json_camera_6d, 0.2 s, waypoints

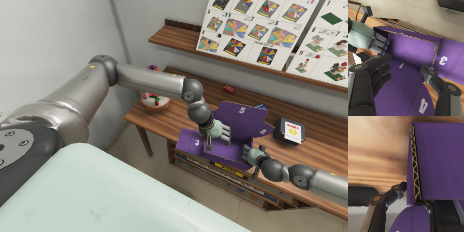R 393 180 732, 18 -5 98, -97 -15 17, 4, tips 0 -4 143, 23 19 147, 0 17 147, -23 15 146. L 196 101 647, 48 49 72, -86 8 51, 61, tips 0 40 145, 23 -38 147, 0 -38 147, -23 -38 147. Base. Camera 1501, 0 -58 -81
{"right": {"position": [0.393, 0.180, 0.732], "rotation": [-0.143, 0.987, 0.074, -0.973, -0.154, 0.173], "gripper": 0.004, "thumb": [0.000, -0.004, 0.143], "index": [0.023, 0.019, 0.147], "middle": [0.000, 0.017, 0.147], "ring": [-0.023, 0.015, 0.146]}, "left": {"position": [0.196, 0.101, 0.647], "rotation": [-0.192, 0.866, -0.462, -0.855, 0.083, 0.512], "gripper": 0.061, "thumb": [0.000, 0.040, 0.145], "index": [0.023, -0.038, 0.147], "middle": [0.000, -0.038, 0.147], "ring": [-0.023, -0.038, 0.147]}, "base": [0.000, 0.000, 0.000]}

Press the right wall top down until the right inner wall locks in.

{"right": {"position": [0.393, 0.180, 0.732], "rotation": [-0.143, 0.987, 0.074, -0.973, -0.153, 0.175], "gripper": 0.000, "thumb": [0.000, 0.012, 0.133], "index": [0.023, 0.010, 0.144], "middle": [0.000, 0.007, 0.144], "ring": [-0.023, 0.006, 0.142]}, "left": {"position": [0.195, 0.101, 0.647], "rotation": [-0.192, 0.866, -0.463, -0.855, 0.083, 0.512], "gripper": 0.061, "thumb": [0.000, 0.040, 0.145], "index": [0.023, -0.038, 0.147], "middle": [0.000, -0.039, 0.147], "ring": [-0.023, -0.038, 0.147]}, "base": [0.000, 0.000, 0.000]}
